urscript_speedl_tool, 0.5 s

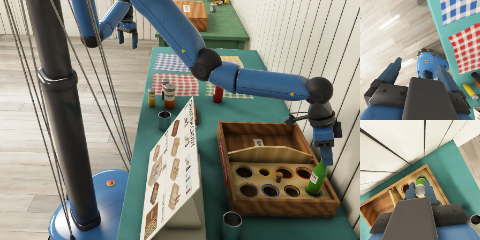R 460 597 695, 35 93 -13, -35 0 -94, 25. L -261 631 1642, 0 100 0, 79 0 -61, 94. Base. Camera 799, 2 57 82, 100 -4 0

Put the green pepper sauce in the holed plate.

speedl(in_tool([-0.002, -0.002, 0.014, 0.00, 0.00, 0.00]), a=5) # right
rq_move(255) # right
speedl(in_tool([0.000, 0.000, 0.000, 0.00, 0.00, 0.00]), a=5) # left
rq_move(0) # left
set_base([0.000, 0.000, 0.000])
